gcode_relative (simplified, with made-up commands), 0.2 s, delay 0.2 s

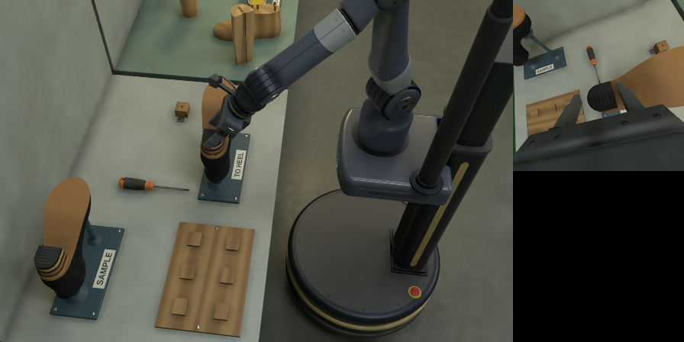R 512 176 1051, 58 0 -81, -1 -100 0, 68. Base. Camera 291 1036 2067, 7 -60 -80, -99 -13 0

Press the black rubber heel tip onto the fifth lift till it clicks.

G91 G1 X-29.3 Y-0.8 Z23.3 A0.0 B0.0 C0.0 S100.1
